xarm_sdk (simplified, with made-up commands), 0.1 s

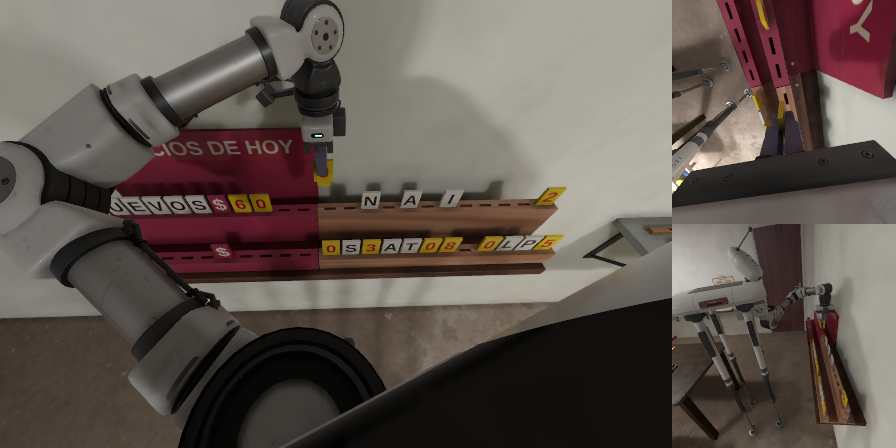R 613 -157 1101, -1 -1 -100, 93 -37 -1, 5. Base. Head -23 52. Camera 239 -29 1427, 56 -24 -79, -39 -92 0
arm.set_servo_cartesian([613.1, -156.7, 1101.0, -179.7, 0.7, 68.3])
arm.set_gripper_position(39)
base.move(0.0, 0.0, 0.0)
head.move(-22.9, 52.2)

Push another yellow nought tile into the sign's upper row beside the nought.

arm.set_servo_cartesian([631.5, -108.1, 1093.0, -179.7, 0.6, 68.3])
arm.set_gripper_position(1)
base.move(-0.1, -0.1, 0.0)
head.move(-22.8, 52.2)
